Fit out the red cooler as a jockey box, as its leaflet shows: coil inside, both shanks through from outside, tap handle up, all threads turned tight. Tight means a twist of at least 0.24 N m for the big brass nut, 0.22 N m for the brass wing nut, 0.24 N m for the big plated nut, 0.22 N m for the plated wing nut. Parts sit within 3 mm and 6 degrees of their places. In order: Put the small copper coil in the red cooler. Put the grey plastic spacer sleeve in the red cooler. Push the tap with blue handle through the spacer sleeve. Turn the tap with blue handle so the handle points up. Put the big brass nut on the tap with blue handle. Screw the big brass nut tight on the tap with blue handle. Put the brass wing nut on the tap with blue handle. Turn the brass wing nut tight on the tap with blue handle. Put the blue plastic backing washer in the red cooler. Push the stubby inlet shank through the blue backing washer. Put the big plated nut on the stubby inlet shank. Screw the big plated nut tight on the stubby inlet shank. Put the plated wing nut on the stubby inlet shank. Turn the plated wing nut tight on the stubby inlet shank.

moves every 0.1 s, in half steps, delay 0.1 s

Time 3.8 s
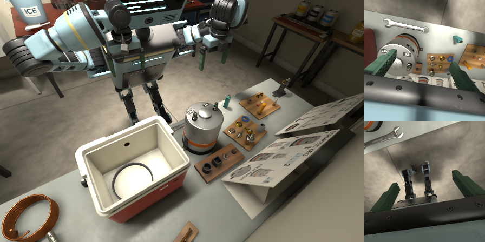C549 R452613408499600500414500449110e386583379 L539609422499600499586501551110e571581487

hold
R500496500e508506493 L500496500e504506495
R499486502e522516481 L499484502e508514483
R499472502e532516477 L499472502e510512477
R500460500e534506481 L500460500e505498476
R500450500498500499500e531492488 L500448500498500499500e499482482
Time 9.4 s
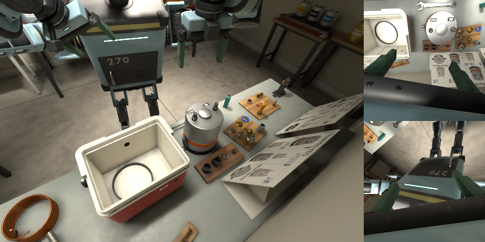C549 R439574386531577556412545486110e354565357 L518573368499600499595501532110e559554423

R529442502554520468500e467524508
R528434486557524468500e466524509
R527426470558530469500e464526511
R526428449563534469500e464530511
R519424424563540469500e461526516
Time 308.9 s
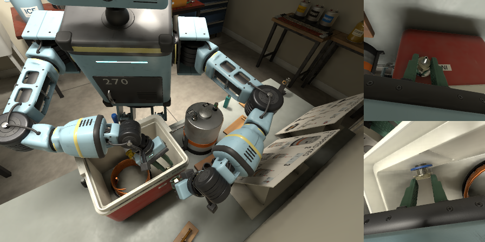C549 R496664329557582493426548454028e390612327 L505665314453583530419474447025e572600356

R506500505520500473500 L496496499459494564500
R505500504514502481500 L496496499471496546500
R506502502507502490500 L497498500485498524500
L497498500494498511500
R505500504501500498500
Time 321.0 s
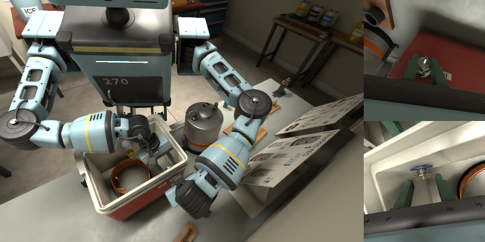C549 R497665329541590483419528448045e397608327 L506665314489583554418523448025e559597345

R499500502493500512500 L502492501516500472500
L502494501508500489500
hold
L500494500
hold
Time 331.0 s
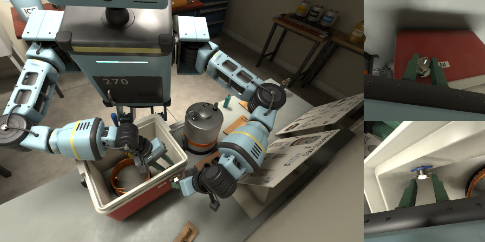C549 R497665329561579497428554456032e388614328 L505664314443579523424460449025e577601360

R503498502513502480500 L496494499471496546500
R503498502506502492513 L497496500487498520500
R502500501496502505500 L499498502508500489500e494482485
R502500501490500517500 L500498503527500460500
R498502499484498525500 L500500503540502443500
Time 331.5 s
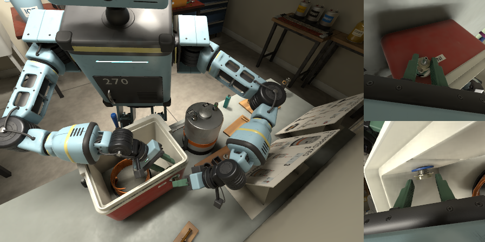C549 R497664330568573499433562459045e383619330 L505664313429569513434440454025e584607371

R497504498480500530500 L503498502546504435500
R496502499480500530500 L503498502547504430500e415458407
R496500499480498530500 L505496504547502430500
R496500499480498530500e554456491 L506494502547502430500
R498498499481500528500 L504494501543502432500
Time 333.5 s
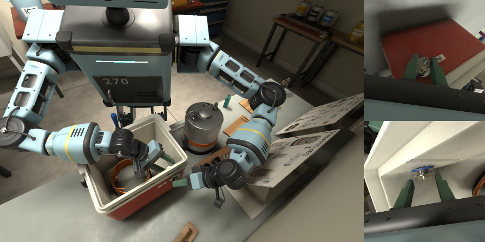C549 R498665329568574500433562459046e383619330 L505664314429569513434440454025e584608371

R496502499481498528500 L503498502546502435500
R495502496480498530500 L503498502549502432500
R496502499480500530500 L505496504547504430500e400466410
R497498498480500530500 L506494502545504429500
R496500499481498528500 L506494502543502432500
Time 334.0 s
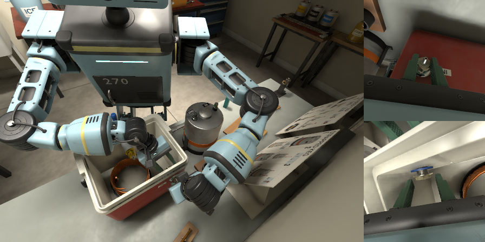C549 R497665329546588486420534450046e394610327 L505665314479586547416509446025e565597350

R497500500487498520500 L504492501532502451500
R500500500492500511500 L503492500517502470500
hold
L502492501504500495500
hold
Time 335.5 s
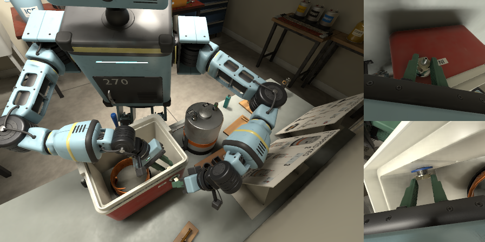C549 R496664329566575498431559458028e385616329 L505664313433573516430446453025e580604365

R505502506507500490517 L497496500488496523500
R505504504498498506500 L497498500508498489500
R502504501488500519500 L499498502528502459500e474460448
R498500499484500525500 L502500501540504440500
R496502499481498528500e544458485 L503498502545504434500
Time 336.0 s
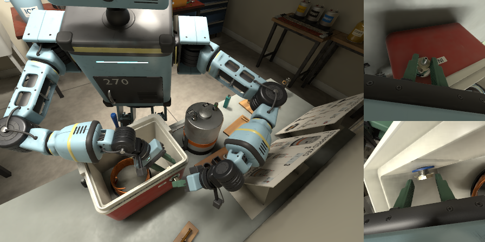C549 R497665329564577497430557457045e385618330 L505664314437575518428451451025e582605368

R496500499480498530500 L503498502546502432500
R497500498480498530500 L505496504547502430500
R497500498480500530500 L506496502547502430500e385474417
R496500499481500528500 L504494501543504432500
R499498502487498520500 L504492501530502450500
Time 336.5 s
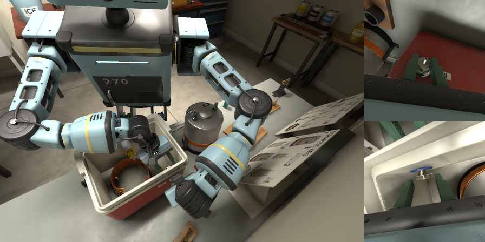C549 R497665329541590483419527448045e397608327 L506665314489583554418523448025e559596345

R500500500496500509475 L502492501515500476500
R502500501504500495500 L500494500494500511500
R502498501512500481500 L498496499476498539500
R502498504518502473500 L498498499464496558500e606502559
R502498504519502472500 L497496498458498566500
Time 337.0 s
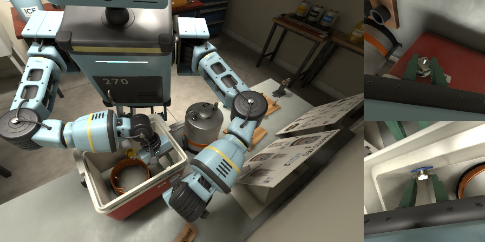C549 R496665329543589485420530449032e399607327 L506665314486585551417519447025e555596343

R505500504520502470500e451532508 L496496499456496569500
R505498504520502470500 L494496498456496569500
R505498504522502471500 L494496498457496570500
R505498504520502473500 L494494498461496566500
R503498502513502480500 L496494499471496546500e532530554
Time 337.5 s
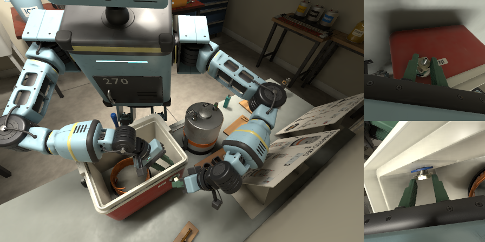C549 R497665329566575499431559458032e385616329 L505664314433572516431446452025e580604366

R503500502504502491513 L497496500487498520500
R502500501496500505500 L497498500508500489500
R500502500488500519500 L500498500527502460500
R498502499484500525500 L502498501540502443500
R496502499481500528500 L503498502546502435500e433452413
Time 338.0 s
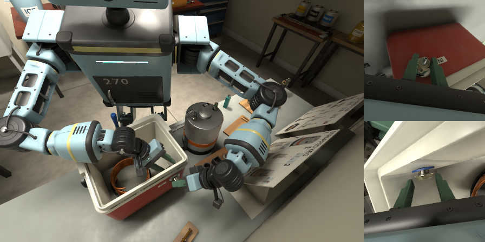C549 R497665329564577497430557457045e384618330 L505664314437575518428451451025e582605368

R496500499480498530500 L503498502547502430500
R497500498480498530500 L506496502545504429500
R497502498482500531500e556458492 L506496502547502430500e386476415
R497500500481500528500 L506494502545502434500
R499498502487498520500 L504492501530502450500
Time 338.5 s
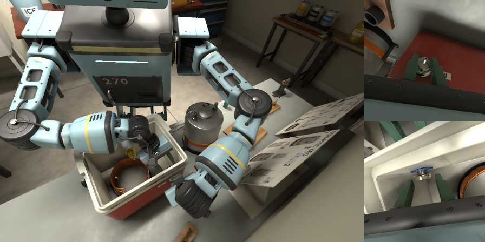C549 R497665329541590483419528449045e397608327 L506665314489583554418523448025e559596345

R498500499493500510475 L503492500514502475500
R500500500504500495500 L500494500493500510500
R500498503513500482500 L500496500476498539500
R502498504516502475500 L498498499464498558500e603502559
R503498502519502472500 L496496499459496564500
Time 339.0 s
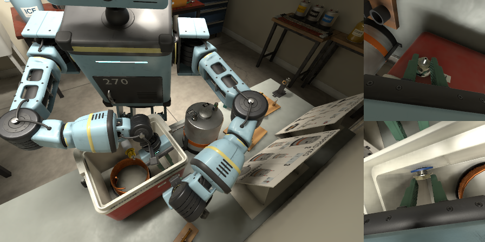C549 R496665329543589485420530448028e399607327 L506665314486585551417518447025e556596343

R505498504520502470500 L496496499459496569500
R505498504520502470490 L494496498457496570500
R505498504520502470500 L494496498456496569500e571540588
R505498504519502472500 L494494498459496564500
R505498504513502480500 L496494499471496546500
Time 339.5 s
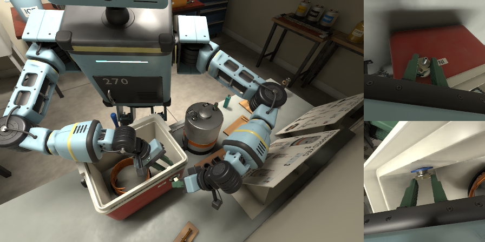C549 R497665329566575499431559458028e385617329 L505664314433572516431446452025e580604366

R503498502507502490517 L497496500486498522512
R503500502498502506500e510488493 L499498502508500489500
R500502500488500519500 L503502502528502459500
R498502499484498525500 L504504501540502440500e452454424
R497502498481498528500 L506504499545502434500
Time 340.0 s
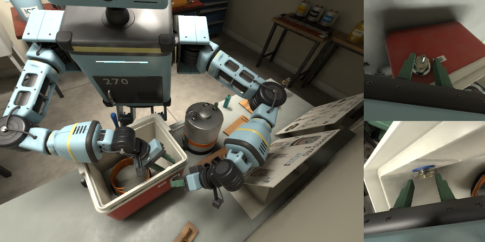C549 R497665330564577498430557457045e385617329 L505664314436575519428451451037e582606368

R497502498480500530500 L506502502545504429500
R497502498479500532500 L508502503547504428500e401466411
R497498498480498530500 L509500502544504428500e386472415
R497500498481498528500 L508498503543504432500e383488430
R498500499486500519500 L503496502530502453500e410498453
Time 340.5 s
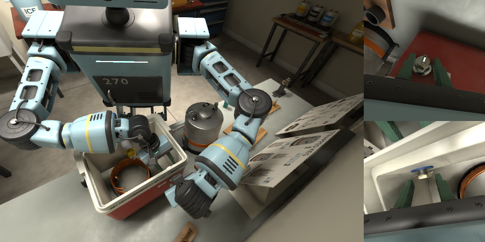C549 R497665329541590484419528448045e397608327 L506664314489583554418524448037e559596345

R500500500492500511500 L502498501516502472500
hold
hold
L503500500501500498500
hold
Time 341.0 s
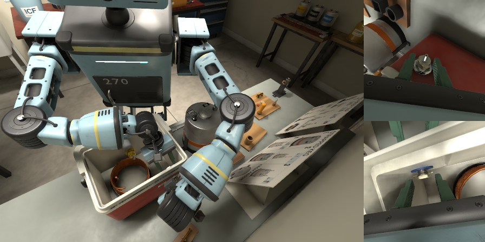C549 R497665329534591479417519447045e403604327 L506664315504577563424543452037e546596339

hold
hold
hold
L500502500
L500504500
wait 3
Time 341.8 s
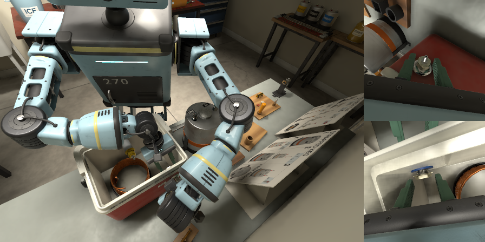C549 R497665329535591479417519447045e403605327 L506664315505577564424544453037e546596339

R500498500507500490476 L498500503486498522475
R502498501514500481500 L495500504470498547500
R502500501518502473500 L496500502459496562500
R503500502519502472500 L494500501458496566500e610514577
R505504504520502470500 L494502498457498568500
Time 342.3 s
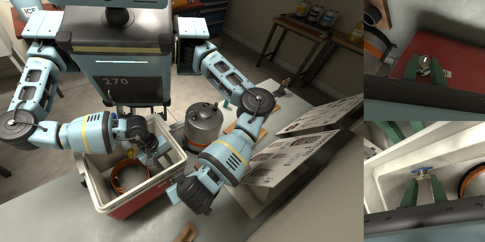C549 R496664329546588486420533450028e396609327 L505664315481586548417511446025e562596347

R505504504522500471500 L494500498456498569500
R506504505522500471500e459534512 L491500498455496571500
R506504505519500472490 L491500498457496568500
R505502504513500480500 L493498500470496547500
R505502504506500492517 L493500500487498520500
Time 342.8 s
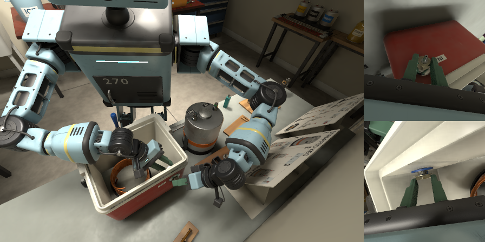C549 R497664329569572500434564460028e383618330 L505664314426566511437437455025e583607370

R505504504498500506500 L494500501510502487500e491484478
R502504501488500519500 L496502502527502460500
R497500500484498525500 L499502502539504442500
R496500499481498528500 L500502503545504434500e431454409
R497502498480498530500 L502502504547504430500
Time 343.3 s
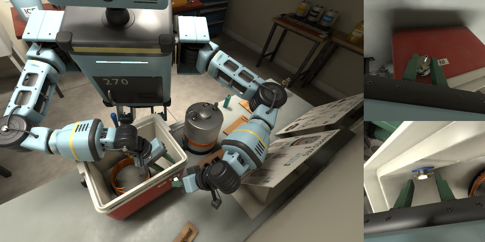C549 R497665329560580495427552455045e387616329 L505664314446580525423464448025e580603364

R497500498480498530500 L502500504545504429500
R497500498480500530500 L505498504545504429500e383476415
R498500499481500528500 L505496504543504432500
R499500502487500520500 L503496502529502452500
R499500502493500510475 L502498501514500478500
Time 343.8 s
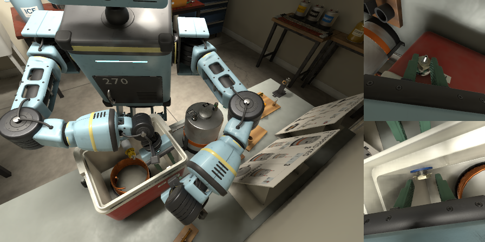C549 R496665329537591481418523448045e400606327 L505664315499580560421536450025e553595342

R502500501504500495500 L502498501493500512500
R502500501512500481500 L498500499474498541500
R502500501516502475500 L497502500462498557500e606500559
R503500502519502472500e450530503 L496500499458498566500
R503500502520502470500 L496500499456498569500
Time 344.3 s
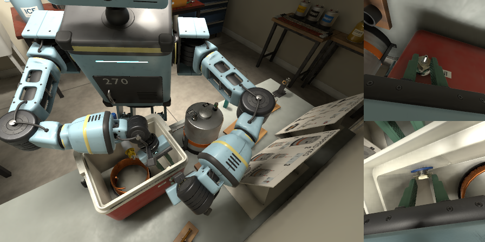C549 R497665329548587487421536450032e396609327 L505664315475586544416504445025e562596347

R503500502520500470500 L494500498456498569500
R505500504520500470500 L493500500457498568500
R505498504519500472500 L491498498458496566500e552544581
R503498502513500480500 L493498500470498547500
R503500502507500490513 L493498500486500522500
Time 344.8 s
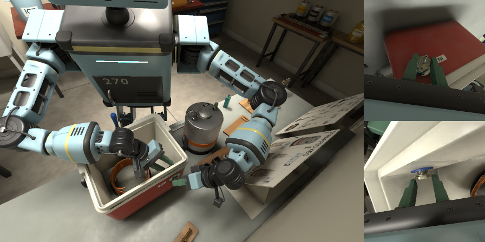C549 R497665329569573500434563460032e383618330 L505664314426566511437437455025e583606370

R503500502496500505500 L494500501508502489500
R502500501487498518500 L496500502527502460500
R498500499484498525500 L498502503539502442500
R497502498481500528500 L500502503545504434500e433454410
R497502498480500530500 L500500503547504430500
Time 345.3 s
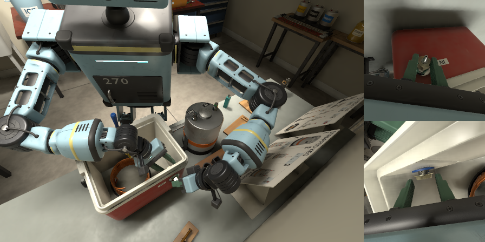C549 R497665329560580495427552455045e387616329 L505664314445580525423464447025e580603364

R496500499480498530500 L503500502545504429500
R496500499480498530500e553456492 L505498504545504429500e386476415
R498500499481498528500 L505496504543504432500
R498500499487500520500 L503496502530504450500
R500500500496500509475 L502496501514502478500
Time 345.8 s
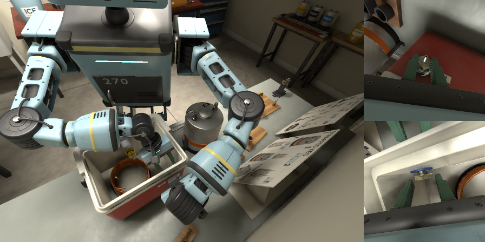C549 R497665329537591481418522447045e400606327 L505664315498580560421535450025e553596342

R500498503504500495500 L502498501492498511500
R502498501510500483500 L500500500474498541500
R502500501516502475500 L498502499464498558500e603500559
R503500502520502470500 L496500499459498564500
R503500502520502470500 L494500498457498568500
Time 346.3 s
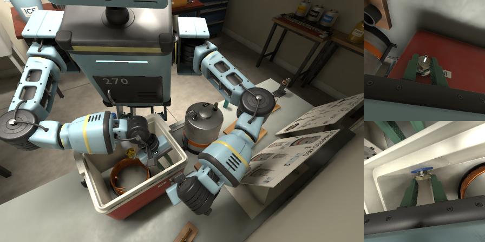C549 R497665329548587487421536450028e396608327 L505664315475586545416504445025e562596347

R505500504520502470500 L494500498456498569500
R505500504520500470500 L493498500456496569500e573542589
R505500504519500472500e463532512 L493498500458496566500
R505500504513500480500 L493498500470498547500
R503500502504500491517
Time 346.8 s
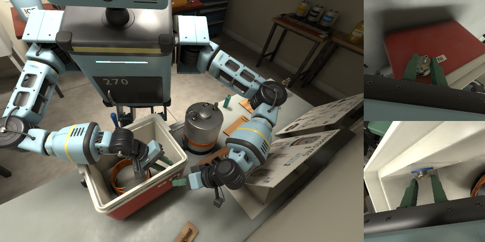C549 R497664329569572501434563460028e383618330 L505664314426566511437437455025e583606370

R503500502496500505500 L494500501510500487500
R500502500488500519500 L496500502527502460500
R496502499484498525500 L498502503538504443500
R496502499481498528500 L500502503545504434500e433452410
R497500498480500530500 L502500504547504430500
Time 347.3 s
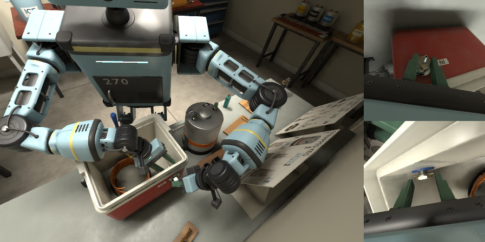C549 R497665329560580495428552455045e387616329 L505664314445580525423464447025e580603364

R497500498479500532500 L503500502547504428500
R497500498480498530500 L505498504545504429500
R497500500481498528500e552460497 L505496504543504432500e379486427
R497500500487500520500 L503496502532502451500
R500498500493500510500 L502496501516502472500
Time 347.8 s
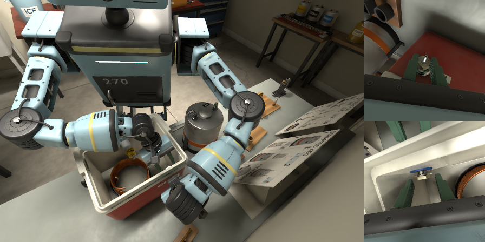C549 R496665329537591480418522447045e400606327 L505664315498580560421535450025e553596342

hold
R502500501499500502500 L502496501
L502496501501500498500
hold
R500500500501500498475 L502498501500500503500
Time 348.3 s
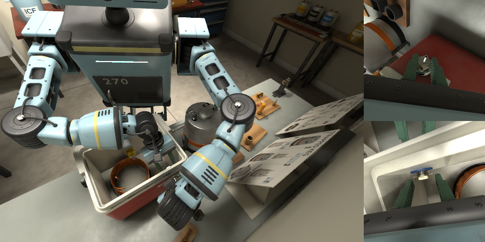C549 R497665329534591479417519447045e403604327 L505664315504578563424543452025e547596339

R500500500507500490500 L500500500488500523500
R500500503514500481500 L498500499472500544500
R502498504516502475500 L497500500463498560500e606502559
R502498504519502472500 L496500499458498566500
R502498504520500470500 L494500498456498569500
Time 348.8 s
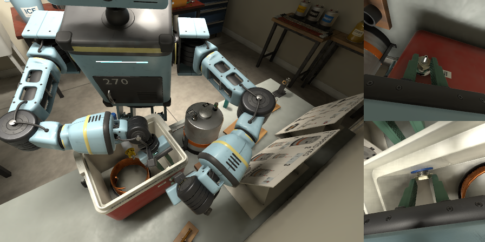C549 R497665329548587487421536451032e396609327 L505664315475586544417504445025e562596347

R504498505520500470500 L494498498456498569500
R504498505520500470500e456532512 L491498498456498569500e569542589
R502496507519500472500 L491498498458498566500e552542581
R502496507513500480500 L493498500470498547500
R502498504506500489513 L496498499486498522500
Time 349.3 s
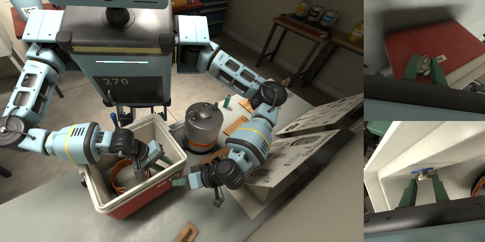C549 R497665329569573501433563461032e383618330 L505664314426566511437437455025e583606370

R502498504495500504500 L496500499508500486500
R499500502487498518500 L497500500528502459500
R498502499484498525500 L499502502539504442500
R497504498483498530500 L500502503545504434500e434452411
R497502498480498530500 L503500502547502430500
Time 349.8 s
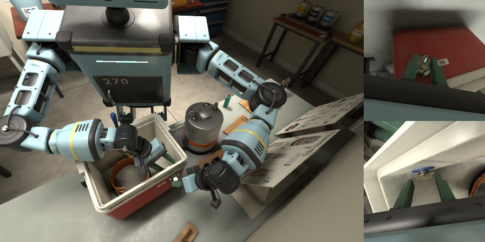C549 R497665329560580495427552455045e386616329 L505664314446580525423464448025e579603364

R496500499480500530500 L505500504545502429500
R496498499480500530500 L506498502545504429500e387476418
R498500499480498530500 L506496502543504432500
R498500499487498520500 L504494501530502450500
R500500500494500508475 L504496501512500477500
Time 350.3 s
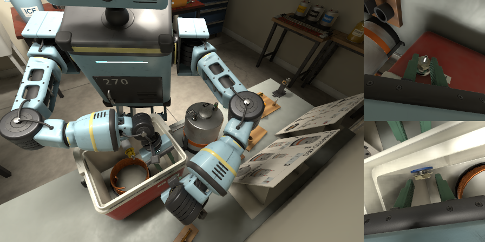C549 R496665329537591481418522447045e400607327 L505664315498580560421536451025e553596342

R502500501504502495500 L503498500492500511500
R503500502512502481500e467514500 L500500500474500541500
R503500502516500475500 L497500500464498558500
R503500502519500472500 L496500499458496566500e608514576
R505500504520502470500 L496500499456496569500
